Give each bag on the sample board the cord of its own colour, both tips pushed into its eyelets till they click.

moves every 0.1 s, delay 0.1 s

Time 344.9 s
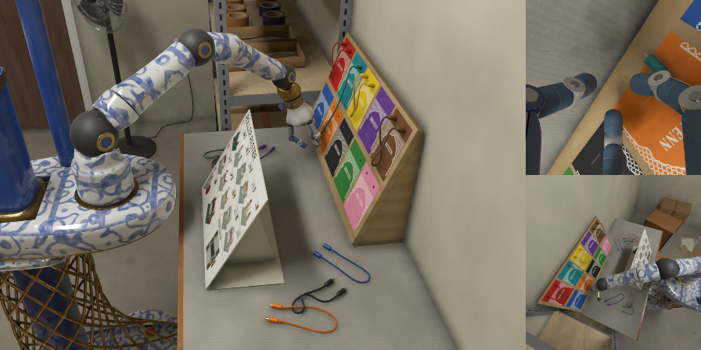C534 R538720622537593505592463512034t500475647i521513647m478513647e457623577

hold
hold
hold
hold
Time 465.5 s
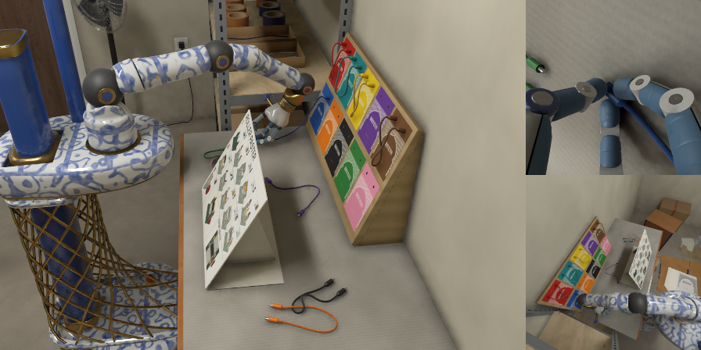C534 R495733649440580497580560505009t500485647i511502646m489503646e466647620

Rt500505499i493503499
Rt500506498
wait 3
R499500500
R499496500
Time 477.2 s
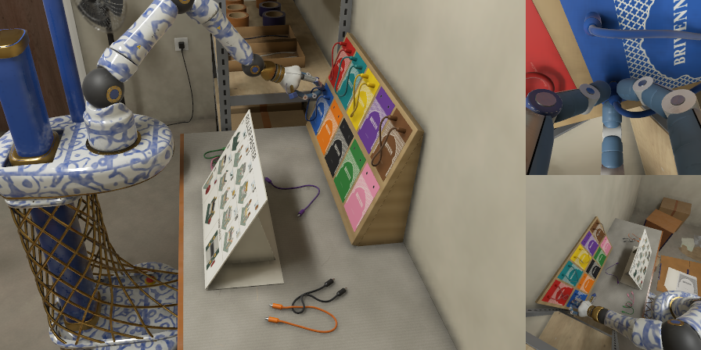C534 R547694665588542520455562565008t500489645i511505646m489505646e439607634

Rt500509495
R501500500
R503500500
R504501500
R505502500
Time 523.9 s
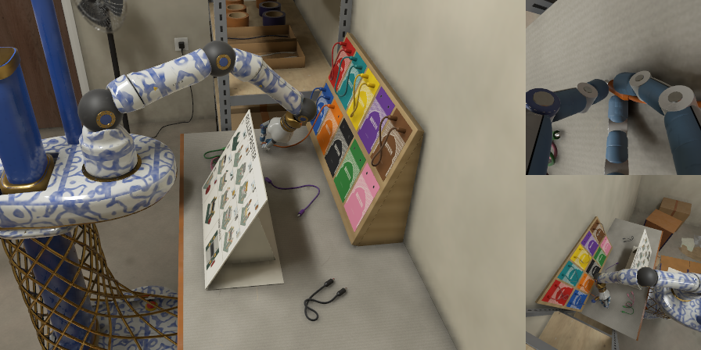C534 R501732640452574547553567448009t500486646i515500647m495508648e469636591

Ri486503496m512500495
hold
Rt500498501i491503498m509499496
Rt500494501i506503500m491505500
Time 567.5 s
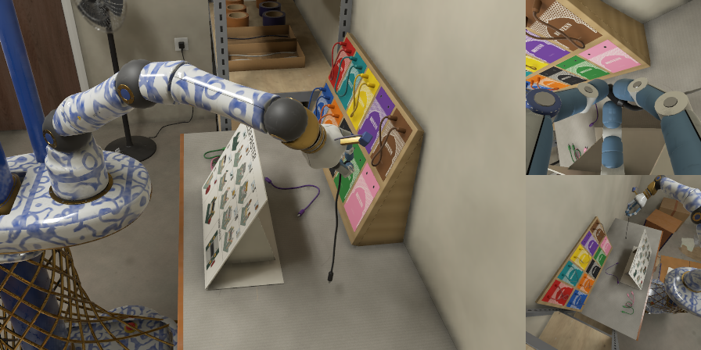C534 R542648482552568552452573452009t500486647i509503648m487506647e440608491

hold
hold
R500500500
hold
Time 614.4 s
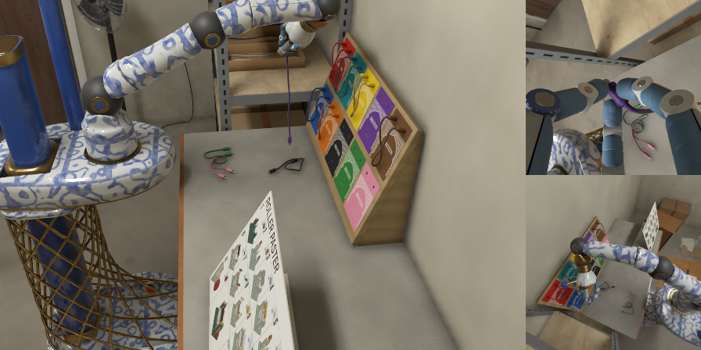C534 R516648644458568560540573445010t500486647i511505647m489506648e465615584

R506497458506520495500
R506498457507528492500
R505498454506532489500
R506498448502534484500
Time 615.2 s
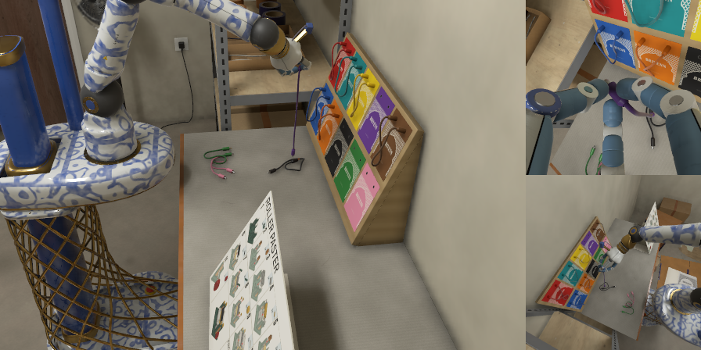C534 R525647601545562565512568427010t500486647i511505647m489506648e425579564

R509499446484530484500
R509499447483529488500
R509499453484525491500
R508499468487518495500
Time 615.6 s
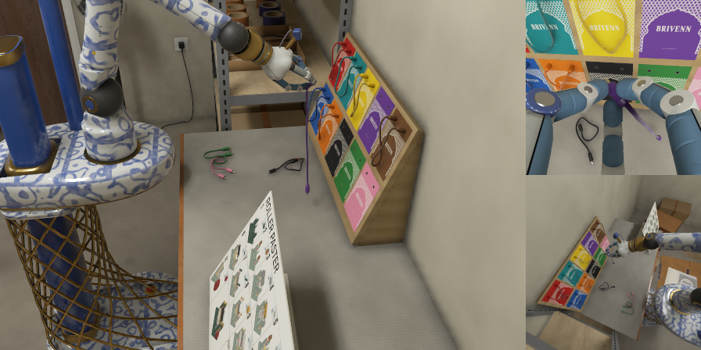C534 R531646576578558523489549413010t500486647i511505647m489506648e410573568

R507500480490513499500
R508500485492510499500
R508500485493509499500e507501510
R508499485493509499500e509502519
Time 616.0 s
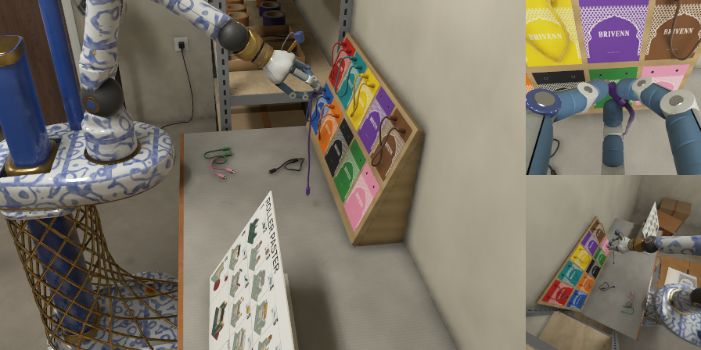C534 R534647565582557499473537411010t500486647i511505647m489506648e410573570

R511498489492509499500e512503521
R515499492492509500500e516505518
R518501494492509501500
R519500495491509501500
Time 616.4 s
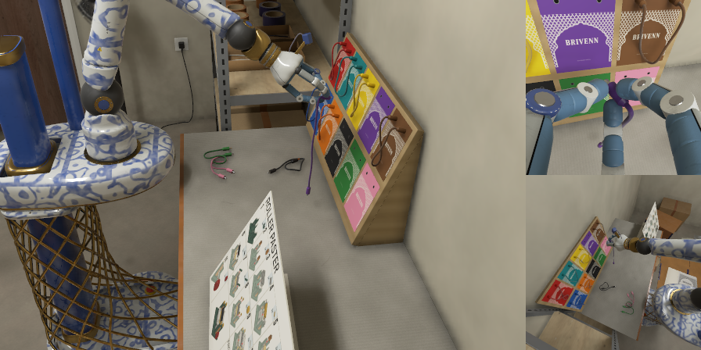C534 R539647559581556482462527412010t500486647i511505647m489506648e415574577

R521499496491510501500
R537500501489515502500
R551503507487520504500
R552508511491515503500
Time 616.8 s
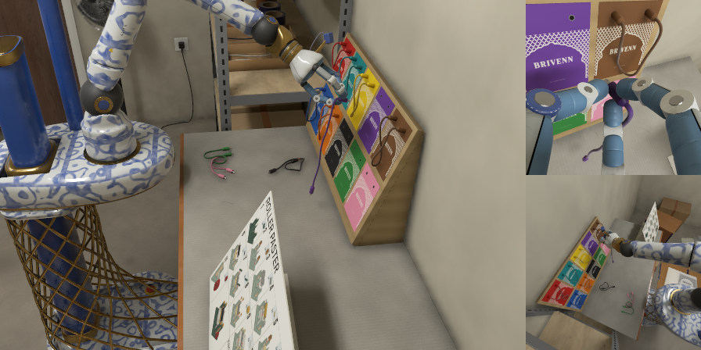C534 R552647557573554457443512418010t500486647i511505647m489506648e428580583

R544508509496507500500
R531506505498502499500
R521506504
R512503503
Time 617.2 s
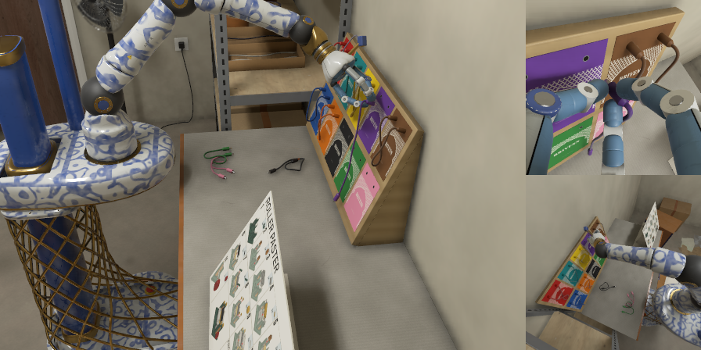C534 R568651560566553446434505425010t500486647i511505647m489506648e448594588

hold
hold
hold
hold
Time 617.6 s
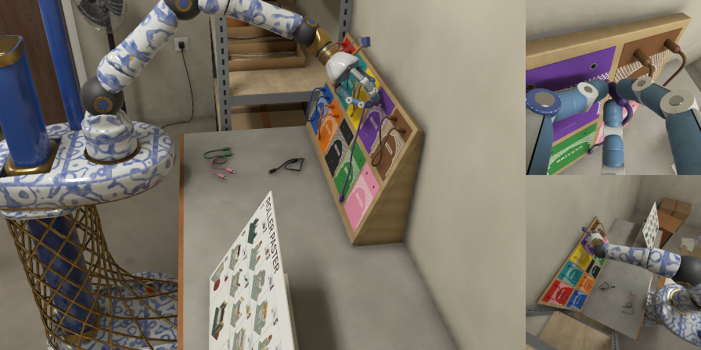C534 R570651560566552446435506424010t500486647i511505647m489506648e450596588

R500500500
hold
R500500501
hold
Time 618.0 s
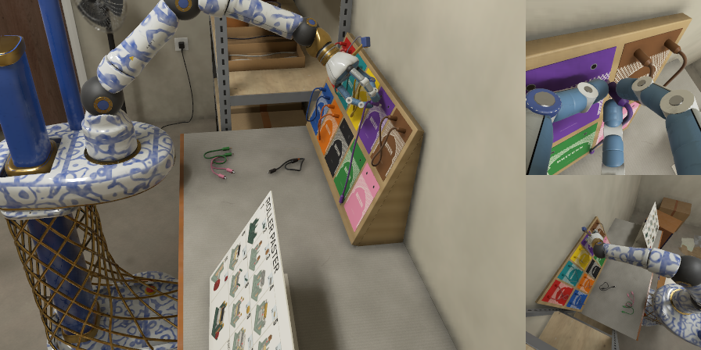C534 R570651560567552447435506424010t500486647i511505647m489506648e450596588

hold
hold
hold
hold
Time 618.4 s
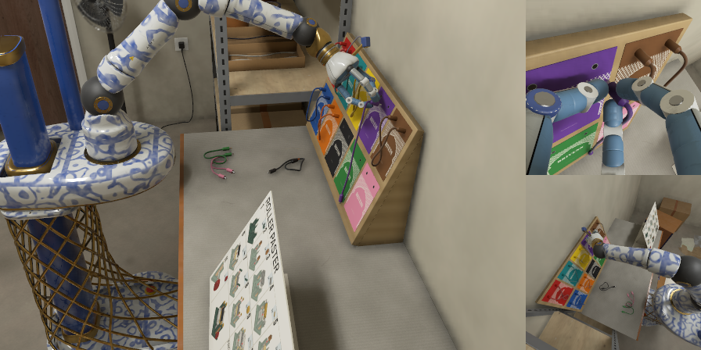C534 R570651561567552447435506424010t500486647i511505647m489506648e450596588

hold
hold
R504499500
R507499501
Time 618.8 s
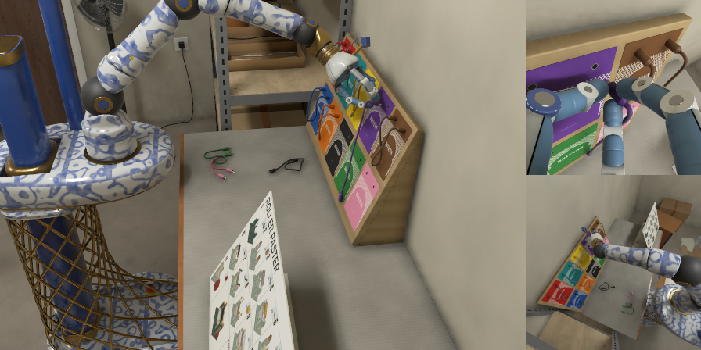C534 R570651561567552447435506424010t500486647i511505647m489506648e450596588

R507499502
R506500502
hold
hold
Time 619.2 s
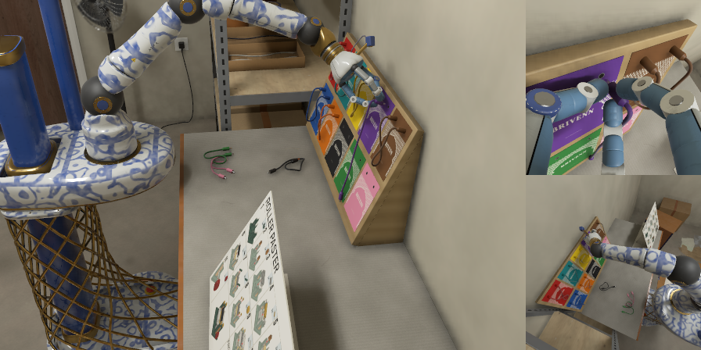C534 R573651561566552447435506424010t500486647i511505647m489506648e453599588

hold
hold
hold
hold
hold
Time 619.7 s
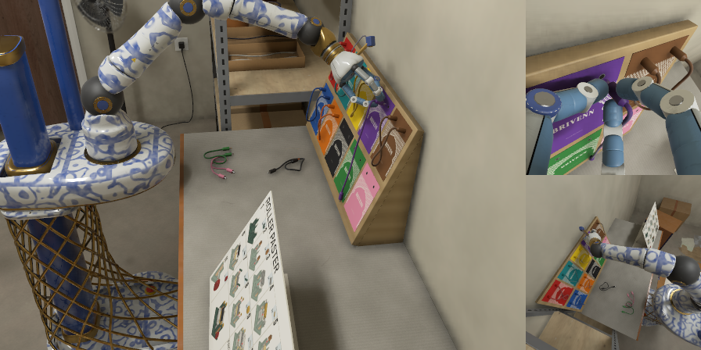C534 R573651561567552447435506424010t500486647i511505647m489506648e453599588

hold
hold
hold
hold
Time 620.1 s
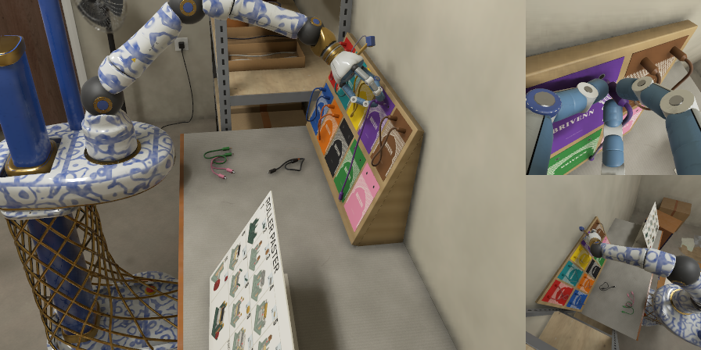C534 R573651561567552447435506424010t500486647i511505647m489506648e453599588

hold
hold
hold
hold
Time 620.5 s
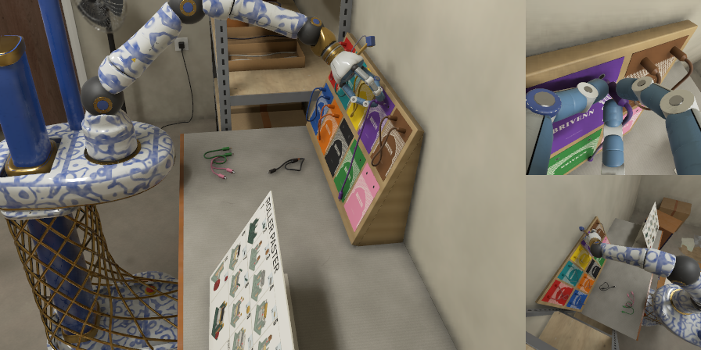C534 R573651561567552447435506424010t500486647i511505647m489506648e453599588

hold
hold
hold
hold
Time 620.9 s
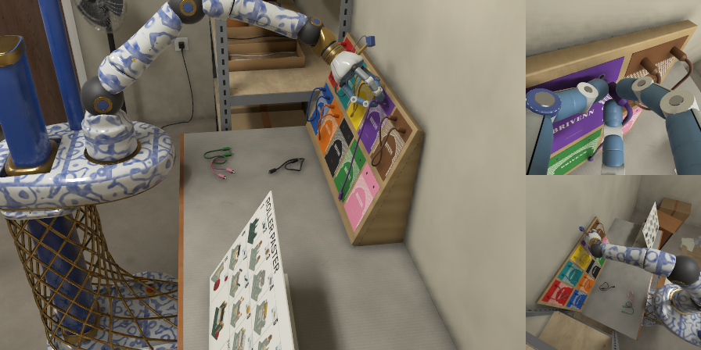C534 R573651561567552447435506424010t500486647i511505647m489506648e453599588

hold
hold
hold
hold
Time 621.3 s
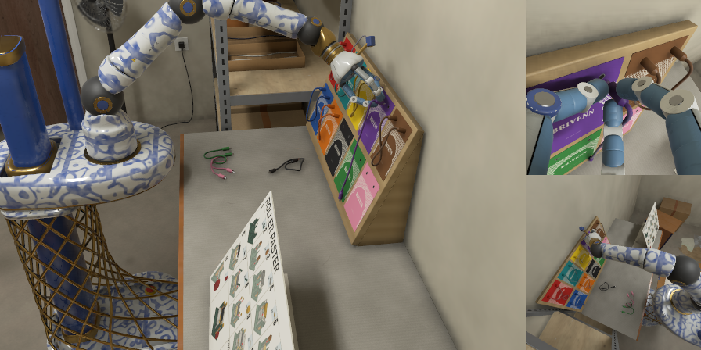C534 R573651561567552447435506424010t500486647i511505647m489506648e453599588

hold
hold
hold
hold
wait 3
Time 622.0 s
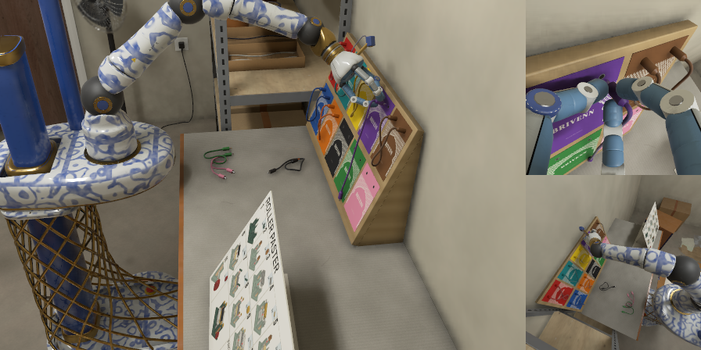C534 R573651561567552447435506424010t500486647i511505647m489506648e453599588

hold
hold
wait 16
R502501500
R504502499
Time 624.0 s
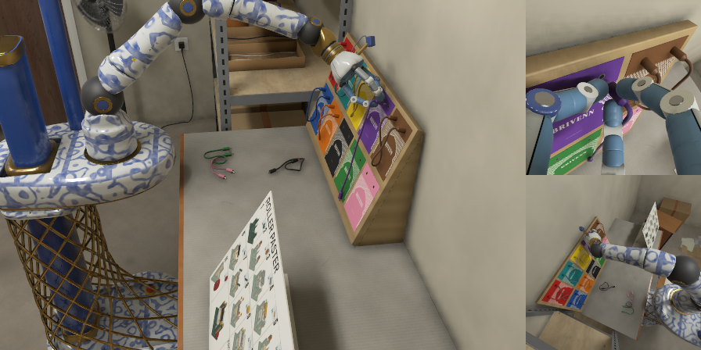C534 R573651561567552447435506424010t500486647i511505647m489506648e453599588

R504502499
R503502499
R502502499
R502503499
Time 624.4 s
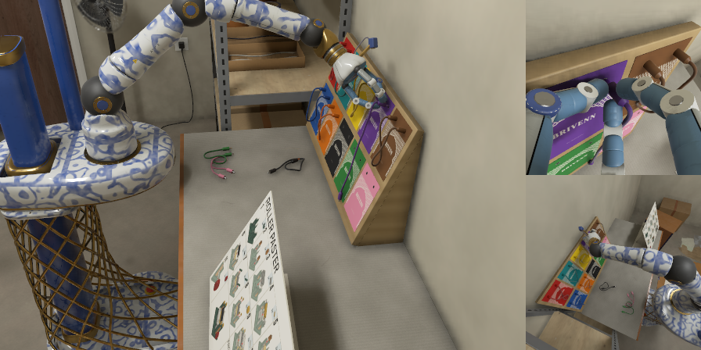C534 R575652561567552447435506424010t500486647i511505647m489506648e454601588

R502502500
R502501500
R502501500
hold
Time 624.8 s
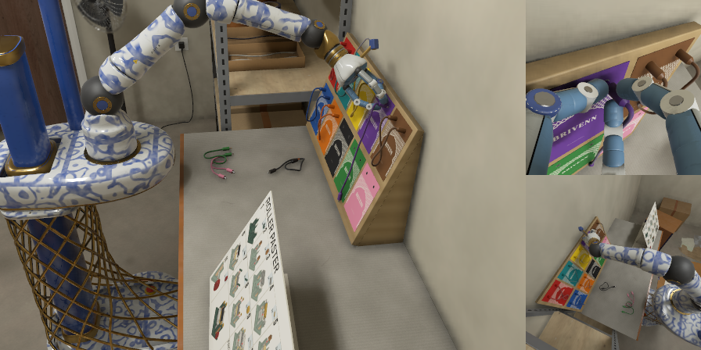C534 R576653561567552447435506424010t500486647i511505647m489507648e455601588

hold
hold
hold
hold
hold
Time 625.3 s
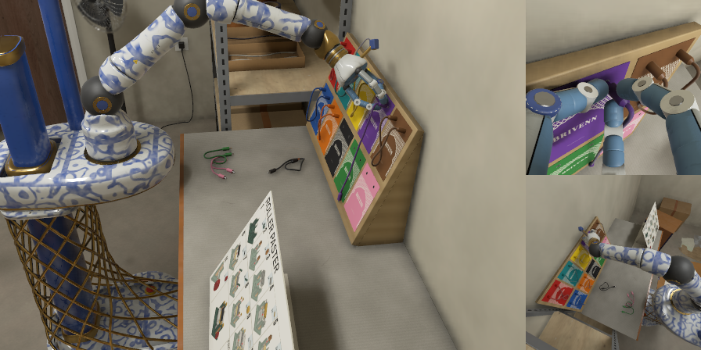C534 R576653561567552447435506424010t500486647i511506647m489507648e455602588

hold
hold
hold
hold
hold
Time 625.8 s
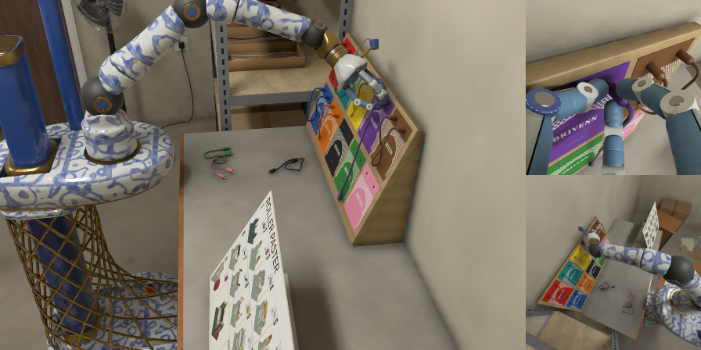C534 R576653561567552447435506424010t500486647i511506647m489507648e455602588

hold
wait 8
R502501500
R502502500
R502502501
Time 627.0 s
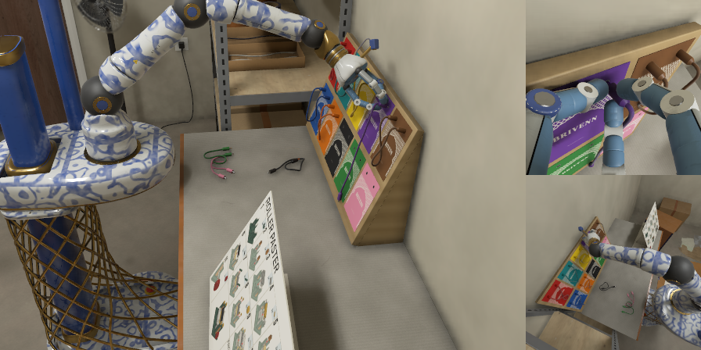C534 R576653561567552447435506424010t500486647i511506647m489507648e455602588

R502502501
R503501501
R503500501
R503500500
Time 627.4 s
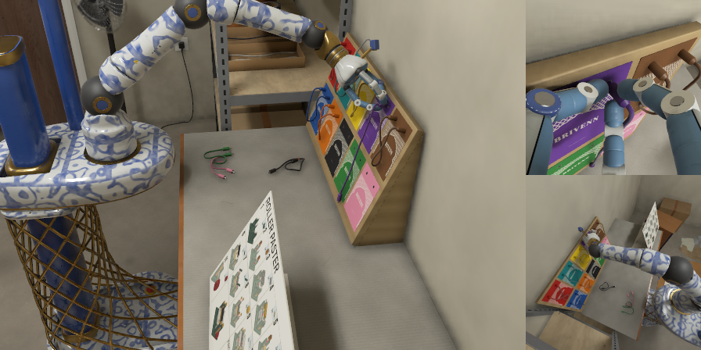C534 R576653561567552446435506424011t500486647i511507647m488507648e456602588

R502500498
R502501499
hold
hold
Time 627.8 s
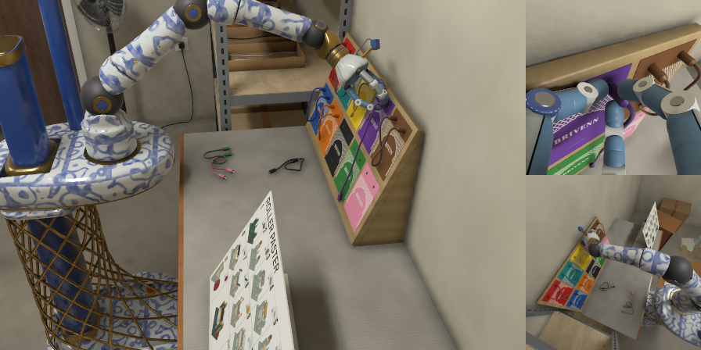C534 R576653561567552446435506424011t500486647i511507647m488508648e456602588

hold
hold
hold
hold
hold
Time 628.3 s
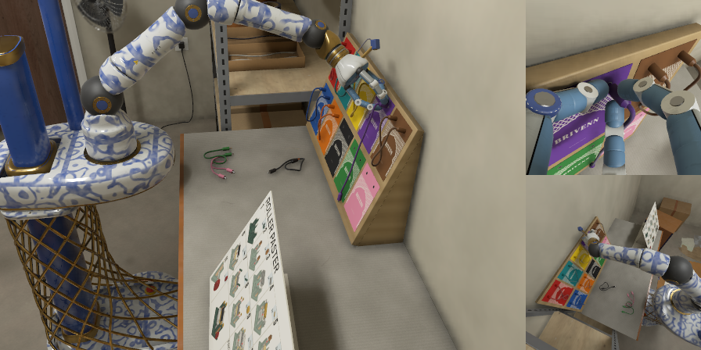C534 R576653561567552446435506424011t500486647i511507647m488508648e456602588

Ri494498498m506498498
Ri498499499m502499499
Ri501500500m499500500
Rt500498500i501501500m499501500
Rt500497500i502501500m499501500
